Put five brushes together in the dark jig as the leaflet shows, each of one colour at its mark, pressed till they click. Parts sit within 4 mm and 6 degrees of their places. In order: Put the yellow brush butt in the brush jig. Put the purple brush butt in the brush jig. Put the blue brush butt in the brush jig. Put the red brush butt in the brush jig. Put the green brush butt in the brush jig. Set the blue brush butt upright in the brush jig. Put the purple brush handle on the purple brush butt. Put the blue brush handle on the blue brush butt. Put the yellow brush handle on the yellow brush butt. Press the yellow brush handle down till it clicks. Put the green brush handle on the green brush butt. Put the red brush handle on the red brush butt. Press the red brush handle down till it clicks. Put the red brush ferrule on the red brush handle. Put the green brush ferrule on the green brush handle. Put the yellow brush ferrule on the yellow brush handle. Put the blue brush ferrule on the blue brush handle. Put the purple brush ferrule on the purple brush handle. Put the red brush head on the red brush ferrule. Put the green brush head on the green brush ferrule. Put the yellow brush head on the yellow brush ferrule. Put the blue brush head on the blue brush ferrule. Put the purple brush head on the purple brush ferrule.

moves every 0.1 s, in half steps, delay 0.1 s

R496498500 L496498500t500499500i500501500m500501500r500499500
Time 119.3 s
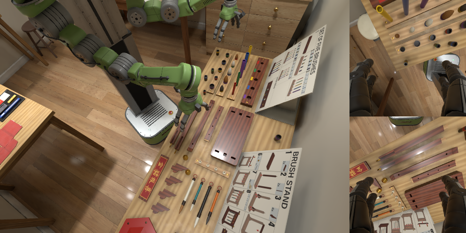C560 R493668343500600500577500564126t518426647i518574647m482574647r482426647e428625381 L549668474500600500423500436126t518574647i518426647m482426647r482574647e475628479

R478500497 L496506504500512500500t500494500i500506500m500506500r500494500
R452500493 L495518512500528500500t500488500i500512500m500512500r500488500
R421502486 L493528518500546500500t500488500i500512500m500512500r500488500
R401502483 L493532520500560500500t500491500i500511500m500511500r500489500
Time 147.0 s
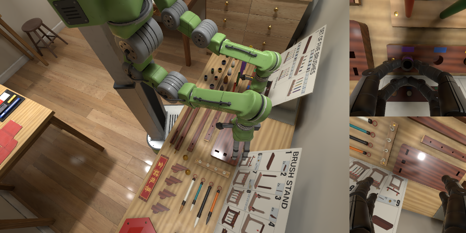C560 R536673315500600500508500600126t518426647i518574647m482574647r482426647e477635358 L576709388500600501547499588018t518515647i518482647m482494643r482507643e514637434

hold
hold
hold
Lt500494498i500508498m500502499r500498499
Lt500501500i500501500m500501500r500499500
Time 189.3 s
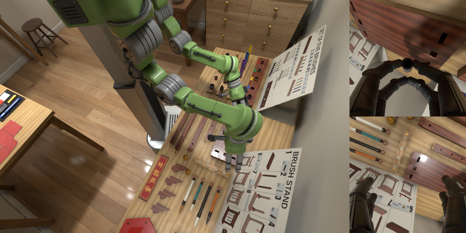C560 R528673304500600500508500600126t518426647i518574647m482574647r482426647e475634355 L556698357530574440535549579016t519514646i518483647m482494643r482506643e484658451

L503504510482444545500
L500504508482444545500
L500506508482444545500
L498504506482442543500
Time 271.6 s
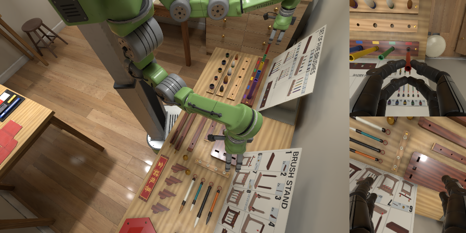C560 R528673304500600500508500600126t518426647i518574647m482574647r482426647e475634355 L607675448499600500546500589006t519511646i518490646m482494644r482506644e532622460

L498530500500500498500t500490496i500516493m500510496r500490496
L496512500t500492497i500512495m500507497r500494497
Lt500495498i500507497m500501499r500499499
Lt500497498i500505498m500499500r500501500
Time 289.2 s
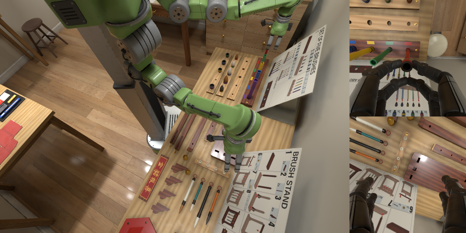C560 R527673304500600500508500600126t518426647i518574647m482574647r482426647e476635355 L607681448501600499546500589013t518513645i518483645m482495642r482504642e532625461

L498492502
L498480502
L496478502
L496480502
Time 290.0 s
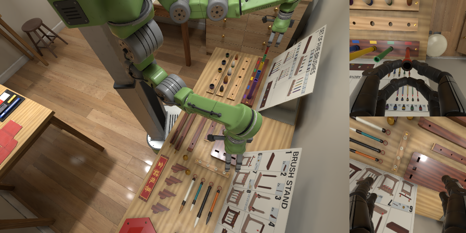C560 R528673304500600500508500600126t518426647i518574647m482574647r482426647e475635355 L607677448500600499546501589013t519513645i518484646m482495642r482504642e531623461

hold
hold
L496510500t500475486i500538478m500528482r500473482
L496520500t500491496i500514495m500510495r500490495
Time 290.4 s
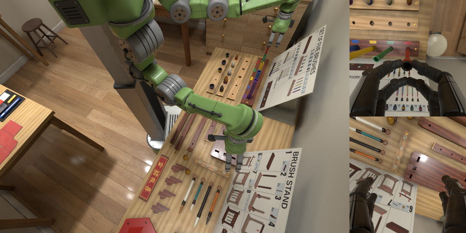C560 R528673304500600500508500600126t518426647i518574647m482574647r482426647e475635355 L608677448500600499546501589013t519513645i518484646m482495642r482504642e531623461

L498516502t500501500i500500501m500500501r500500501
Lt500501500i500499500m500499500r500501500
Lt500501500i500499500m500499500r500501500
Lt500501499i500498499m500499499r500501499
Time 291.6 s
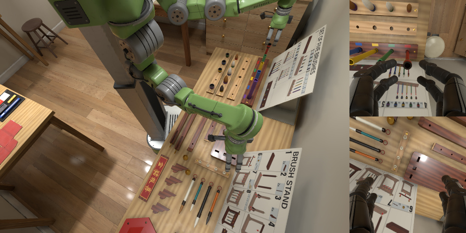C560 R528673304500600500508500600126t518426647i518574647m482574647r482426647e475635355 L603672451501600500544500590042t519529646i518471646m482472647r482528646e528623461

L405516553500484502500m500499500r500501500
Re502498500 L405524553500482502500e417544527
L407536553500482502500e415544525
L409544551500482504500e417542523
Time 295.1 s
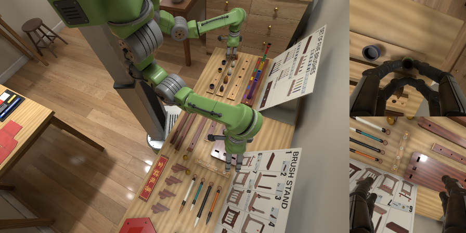C560 R528673304500600500508500600126t518426647i518574647m482574647r482426647e475634355 L560712474500600500520500598015t519515646i518484646m482495642r482505642e483653471

L500446498
L504428496t499467480
L513416485500502502500
L525416475500504502500
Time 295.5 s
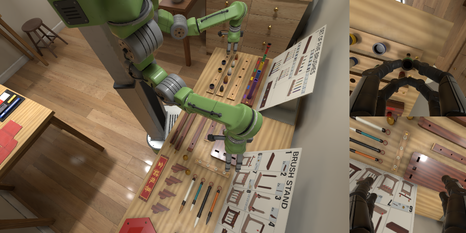C560 R528673304500600500508500600126t518426647i518574647m482574647r482426647e475634355 L560702474501600500520500598015t519514645i518484646m482496642r482505642e483649471

L540420460500508500500
L549430449500510500500
L555440439500512500500
L559448435498514500500
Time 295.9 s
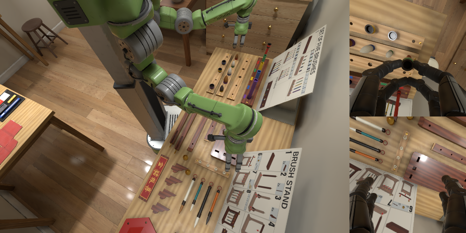C560 R528673304500600500508500600126t518426647i518574647m482574647r482426647e475634355 L568686466501600501525499597015t518514645i518484646m482496642r482505642e493640469

L562456432498516500500
L564462430498516500500
L564468428500516500500
L564472430500516498500
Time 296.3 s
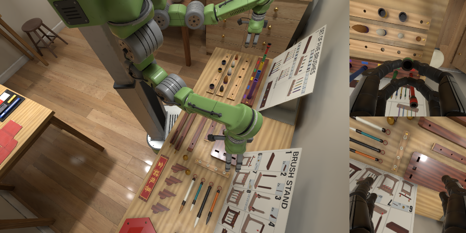C560 R528673304500600500508500600126t518426647i518574647m482574647r482426647e475634355 L581677452499600500535500594015t518514645i518484646m482496642r482505642e507632464

L564476432498514498500
L561480437498512498500
L547486447500510496500
L534492464500506496500
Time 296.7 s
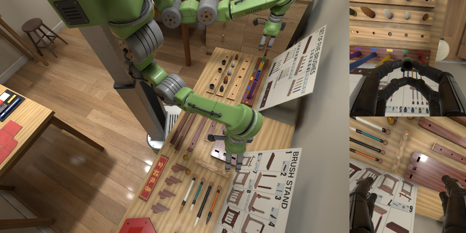C560 R528673304500600500508500600126t518426647i518574647m482574647r482426647e475634355 L595672438499600500544500590015t518514645i518484646m482496642r482505642e522623456

L517496481
hold
hold
Lt501467480i499547467
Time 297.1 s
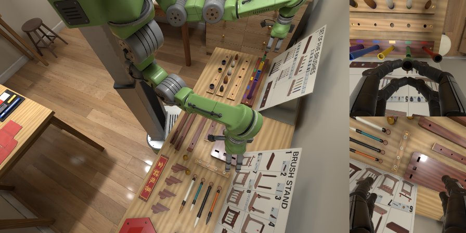C560 R528673304500600500508500600126t518426647i518574647m482574647r482426647e475634355 L600671433500600501547500589015t518514645i518484646m482496642r482505642e526621453

hold
Li499547467
L498500502i499547467
L498500504i499547467
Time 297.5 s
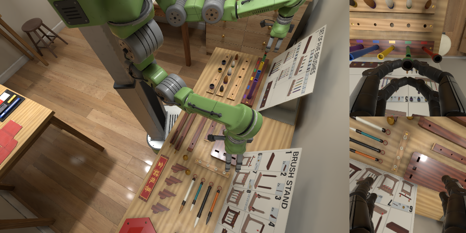C560 R528673304500600500508500600126t518426647i518574647m482574647r482426647e475634355 L600671433500600500546500589015t519514645i518484646m482496642r482505642e526621453

Li499547467
Li499547467
Li499547467
Li499547467
L498506502500500502500i499547466
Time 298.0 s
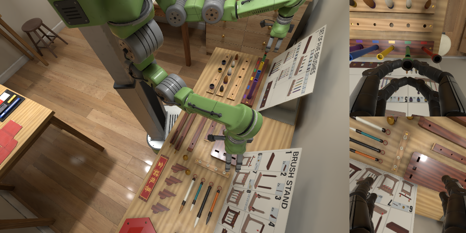C560 R528673304500600500508500600126t518426647i518574647m482574647r482426647e475634355 L600671433500600500546500589015t519514645i518484646m482496642r482505642e526621454

L498518502498500504500i499547466
L498526504498500504500i499547466
L498522504498500502500i499547467
L496518502i499547466
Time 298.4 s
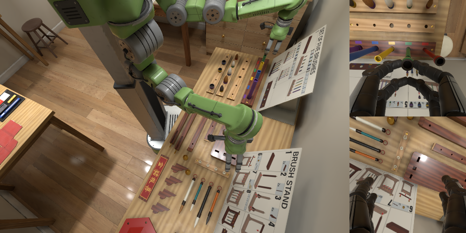C560 R528673304500600500508500600126t518426647i518574647m482574647r482426647e475634355 L600675433498600500547501589015t519514645i518484646m482496642r482505642e527622454

L496516502i499547466
L496518502i499547466
L496522502i499547466
L494528502i499547467
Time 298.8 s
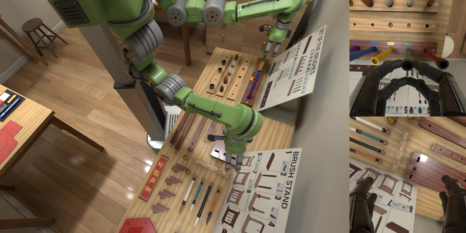C560 R528673304500600500508500600126t518426647i518574647m482574647r482426647e475634355 L600678433498600499547502588015t519514645i518484646m482496642r482505642e527624454

L492536502i498547467
L492538504
L494538504
L496528504
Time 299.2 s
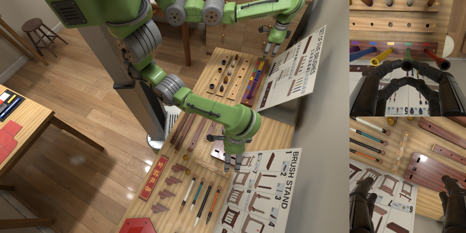C560 R527673304500600500508500600126t518426647i518574647m482574647r482426647e475634355 L599679433499600499547501588014t519514645i518483645m482496642r482505642e527624454

L498512504
L498498502
L498484502
L496478502
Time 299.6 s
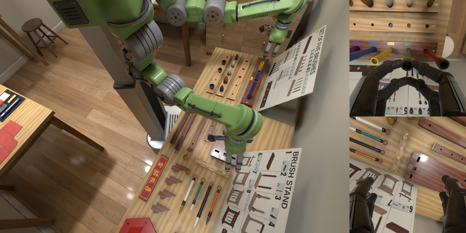C560 R528673304500600500508500600126t518426647i518574647m482574647r482426647e475634355 L600678433497600500547502589015t519514645i518484646m482496642r482505642e527623454

L496476502
L494486502
hold
hold
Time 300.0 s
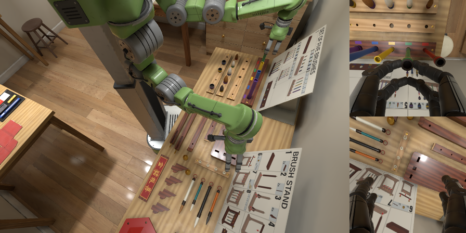C560 R528673304500600500508500600126t518426647i518574647m482574647r482426647e475634355 L599675433498600499546502589015t519514645i518484646m482496642r482505642e527622454

hold
hold
hold
hold
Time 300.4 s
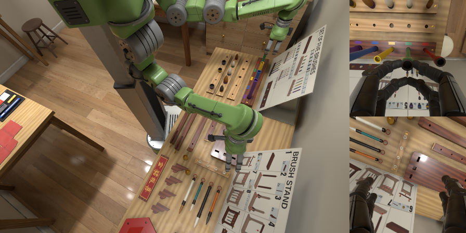C560 R528673304500600500508500600126t518426647i518574647m482574647r482426647e475634355 L600675433498600499546502589015t519514645i518484646m482496642r482505642e527622454

L498512502t500482492i500527488m500520489r500480489
L498524502t500501500i500501500m500501500r500499500
L498520502i500499500m500499500r500501500
Lt500501500i500499500
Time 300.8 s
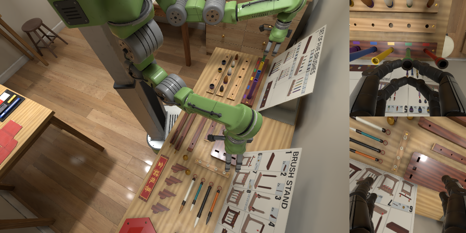C560 R528673304500600500508500600126t518426647i518574647m482574647r482426647e475634355 L600678433498600499547502589018t519516646i518482646m482494643r482506643e527623454

Lt500501499i500499499m500499499r500501499
Lt500502500i500498500m500498500r500502500
L496498502502500498500t500510500i500491500m500486502r500513502
L496494500502500496500t500516501i500485500m500481503r500519503
L498476500502500496500t500512501i500490500m500481503r500518503
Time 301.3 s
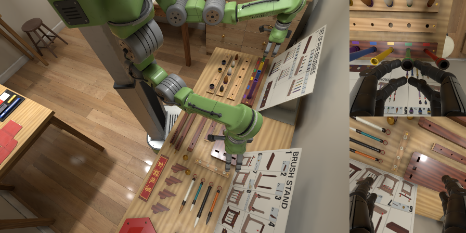C560 R528673304500600500508500600126t518426647i518574647m482574647r482426647e475634355 L600678433498600500546501589025t519519645i518479646m482490643r482510643e526624454

L496458502t500505501i500496500r500513502
L484456505m500493501
L464468508500498500500
L437484514500494500500
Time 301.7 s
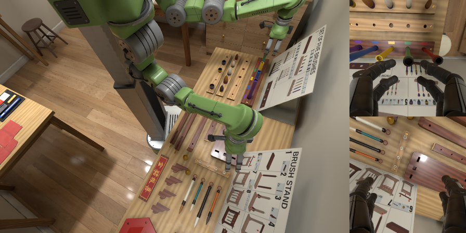C560 R528673304500600500508500600126t518426647i518574647m482574647r482426647e475634355 L599672433500600500546500589045t519531647i518470646m482472646r482528646e525622454

L417496519500492500500r500501500
L401508521498490502500
L397516522500488502500
L397524524500488502500
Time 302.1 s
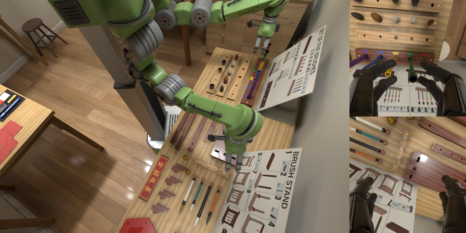C560 R528673304500600500508500600126t518426647i518574647m482574647r482426647e475634355 L584670436501600500542499591044t519530647i518470646m482470646r482529646e510626457

L401532521500488504500
L403540521500488504500
L407548519500488504500
L413558519500490502500
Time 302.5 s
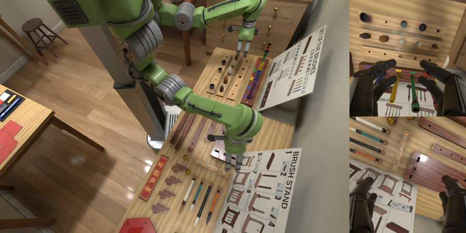C560 R528673304500600500508500600126t518426647i518574647m482574647r482426647e475634355 L566675440501600500535500594044t519530647i518470646m482470646r482530646e491632463

L421570516500492502500
L435580514500494502500
L453588511
L474592505500498502500
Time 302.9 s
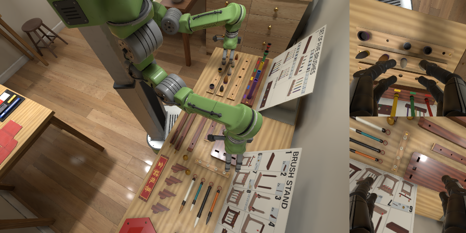C560 R528673304500600500508500600126t518426647i518574647m482574647r482426647e475634355 L549688443501600500528500596044t519530647i518470646m482470646r482530646e475639468

L488590503
L496574502
L498556502
L498528502
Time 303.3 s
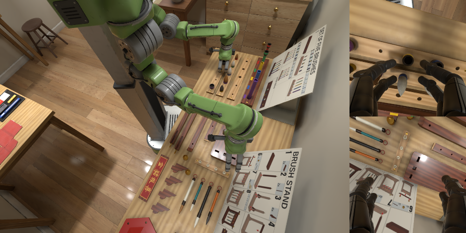C560 R528673304500600500508500600126t518426647i518574647m482574647r482426647e475634355 L544708444499600501527500596044t519530647i518470646m482470646r482530646e471646469

hold
hold
L498500500
hold
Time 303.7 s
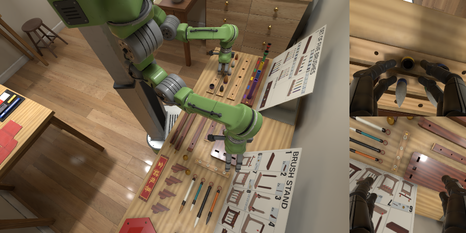C560 R528673304500600500508500600126t518426647i518574647m482574647r482426647e475634355 L544712444500600500527500596044t519530647i518470646m482470646r482530646e471647469

Lt500494500i500505500m500505500r500495500
L498502500t500489500i500510500m500511500r500489500
L498504500t500488500i500511500m500511500r500489500
L498502502t500488500i500511500m500512500r500489500
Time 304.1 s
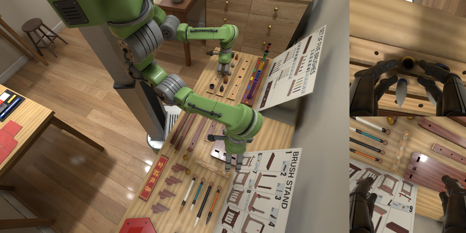C560 R528673304500600500508500600126t518426647i518574647m482574647r482426647e475634355 L544712444500600500527500596036t519525647i518474646m482474646r482526646e471647469

Lt500495500i500511500m500511500r500489500
Lt500500499i500501500m500505500r500496500
Lt500501499i500499499m500505500r500495500
Lt500489496i500511495m500509496r500491496
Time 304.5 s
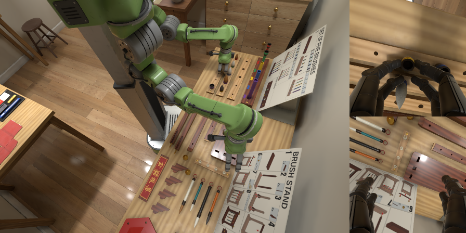C560 R528673304500600500508500600126t518426647i518574647m482574647r482426647e475634355 L544712444500600500527500596021t519519647i518482647m482487647r482514647e471647469

Lt500475490i500531485m500527485r500473485
Lt500465481i500546471m500539471r500461471
L498490500t500464478i500548467m500537471r500463471
L498476500i500548467m500535473r500465473
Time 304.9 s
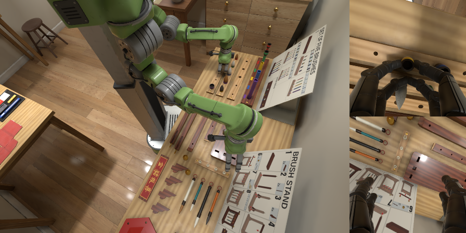C560 R528673304500600500508500600126t518426647i518574647m482574647r482426647e475634355 L544712444500600500527500596018t519516646i518482646m482495643r482506643e471647469

L498454500
L498434500
L504418498t500466479e510482497
L514410493500502500500e526490491
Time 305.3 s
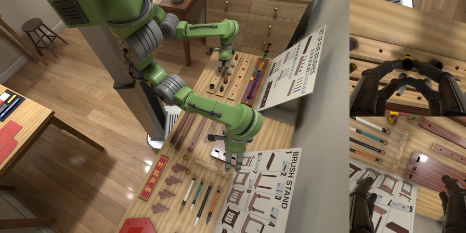C560 R528673304500600500508500600126t518426647i518574647m482574647r482426647e475634355 L544704444500600500527500596016t519515646i518483646m482496642r482505642e471644469

Re500500500 L531412484e547492483
L549418475500504500500e565476476
L562428467500508502500e576466470
L570436462500510502500
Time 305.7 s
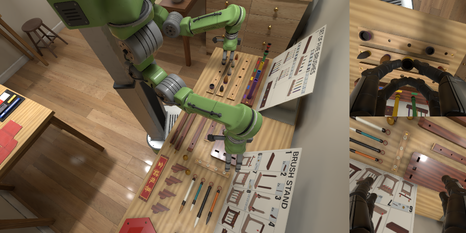C560 R528673304500600500508500600126t518426647i518574647m482574647r482426647e475634355 L550687441501600500528500596017t519515646i518483646m482496642r482505642e479642466

L576450458500510500500
L580456456500512498500
L584462453498514498500
L586468453498514498500
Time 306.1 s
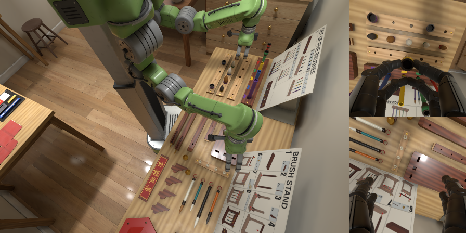C560 R528673304500600500508500600126t518426647i518574647m482574647r482426647e475634355 L566676432499600501536499593017t519515646i518483646m482496642r482505642e497633459

L584476453498512498500
L580480456500510498500
L570486462500508496500
L554490471498506496500
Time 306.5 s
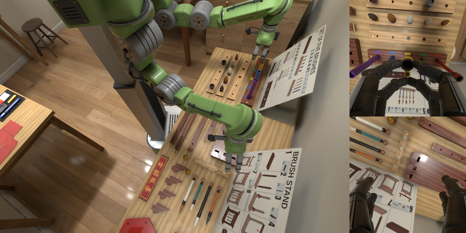C560 R528673304500600500508500600126t518426647i518574647m482574647r482426647e475634355 L583670422498600501544500590017t519515646i518483646m482496642r482505642e515625450

L533494482
L514496495
hold
hold
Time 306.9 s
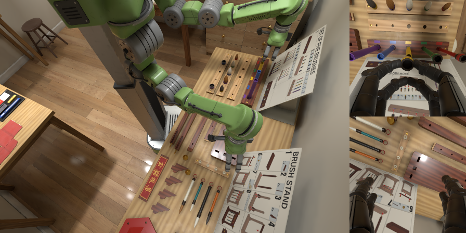C560 R528673304500600500508500600126t518426647i518574647m482574647r482426647e475634355 L592669418499600500546500589017t519515646i518483646m482496642r482505642e522621447

L498500502
L498504502
L500510506500500502500
L500514508
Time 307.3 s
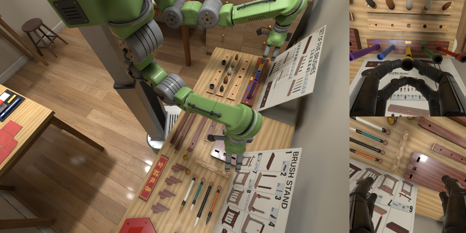C560 R528673304500600500508500600126t518426647i518574647m482574647r482426647e475634355 L592669418500600500546500589017t519515646i518483646m482496642r482505642e522622447

L500514506
L496516502
L496516502
L496516500
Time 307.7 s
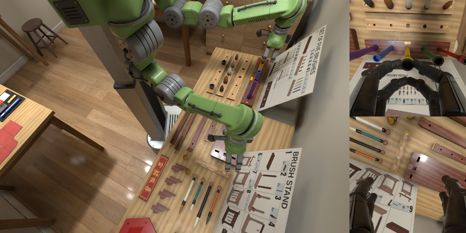C560 R528673304500600500508500600126t518426647i518574647m482574647r482426647e475634355 L592673419499600500546501589017t519515646i518483646m482496642r482505642e522623447

L498516502
L498520502
L496524504
L492532504
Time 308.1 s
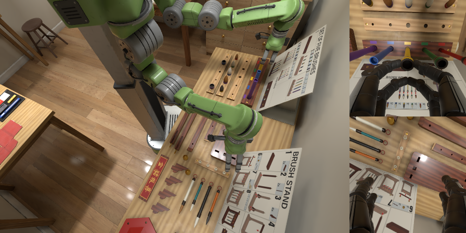C560 R528673304500600500508500600126t518426647i518574647m482574647r482426647e475634355 L592676418499600500546500589016t519515646i518482646m482496642r482505642e522625447

L492538504
L494540504
hold
L496530504
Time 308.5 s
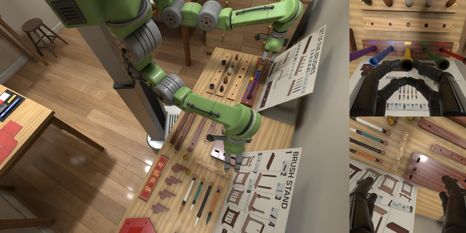C560 R527673304500600500508500600126t518426647i518574647m482574647r482426647e475634355 L592677418500600500546500589016t519514645i518482645m482496642r482505642e522626447

L498514504
L498500504
L498488504
L498480502
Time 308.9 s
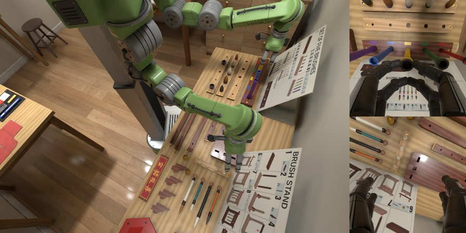C560 R528673304500600500508500600126t518426647i518574647m482574647r482426647e475634355 L592676418498600500546500589016t519514645i518482646m482496642r482505642e522625447

L496478502
L494486502
hold
hold
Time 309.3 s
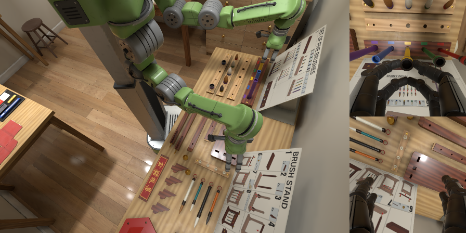C560 R528673304500600500508500600126t518426647i518574647m482574647r482426647e475634355 L592673419499600500546501589016t519514645i518482646m482496642r482505642e522624447

hold
L500510502t499474486i500539478m500528481r500472482
L498520502t500491496i500515495m500510495r500490495
L496516502t500501500i500500501m500500501r500500501
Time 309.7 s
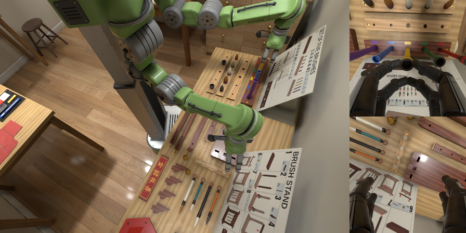C560 R528673304500600500508500600126t518426647i518574647m482574647r482426647e475634355 L592674418499600500546501589017t519514645i518482646m482496642r482505642e522624447

Li500499500m500499500r500501500
Lt500501500i500498500m500499500r500501500
Lt500501499i500498499m500499499r500501499
Lt500505500i500495500m500493501r500507501
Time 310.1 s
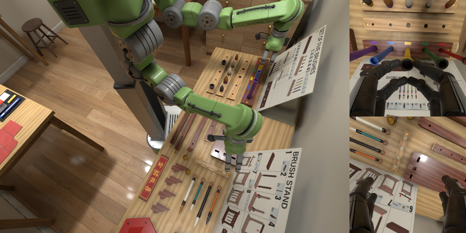C560 R528673304500600500508500600126t518426647i518574647m482574647r482426647e475634355 L592676418499600500546500589021t519517646i518480647m482493643r482507643e522625447

L498496502500500498500t500514500i500488500m500482502r500517502
L498476502t500514501i500488500m500479503r500520503
L494458504t500509501i500493500m500483502r500517502
L485456515i500499500m500490501
